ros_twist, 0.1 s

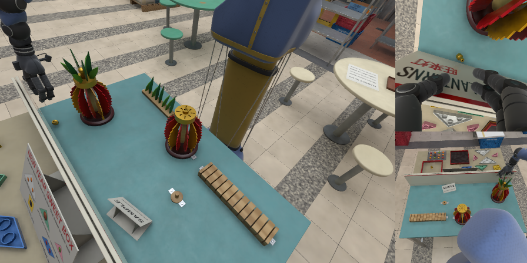R 872 -564 189, 17 6 -98, -7 100 4, 42, tips 0 -33 176, 15 32 178, -15 31 178. Base. Camera 1047 331 813, -58 -31 -76, -59 80 13

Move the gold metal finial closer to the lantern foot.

twist: {linear: {x: -0.004, y: 0.005, z: -0.144}, angular: {x: 0.00, y: 0.00, z: 0.00}}
gripper: {position: 0.042}
thumb: {thumb_x: 0.000, thumb_y: 0.000, thumb_z: 0.000}
index: {index_x: 0.000, index_y: 0.000, index_z: 0.000}
middle: {middle_x: 0.000, middle_y: 0.000, middle_z: 0.000}
cmd_vel: {linear: {x: 0.000, y: 0.000}, angular: {z: 0.00}}
